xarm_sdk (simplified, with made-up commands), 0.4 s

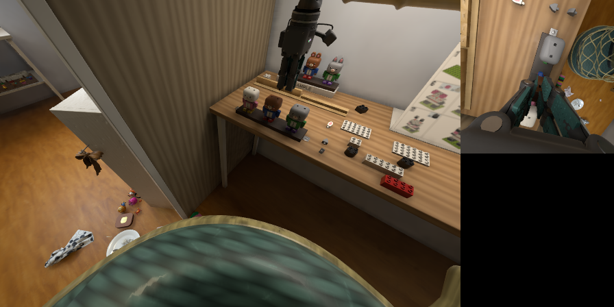R 650 -29 926, 1 -1 -100, -92 38 -1, 11. Base. Head 15 50. Camera 124 20 1158, 62 17 -77, 26 -97 0
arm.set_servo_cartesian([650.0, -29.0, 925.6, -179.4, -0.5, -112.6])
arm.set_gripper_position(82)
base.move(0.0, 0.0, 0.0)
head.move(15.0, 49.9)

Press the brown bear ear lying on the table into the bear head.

arm.set_servo_cartesian([647.3, -28.3, 920.2, -179.7, -0.4, -112.7])
arm.set_gripper_position(0)
head.move(15.1, 49.9)
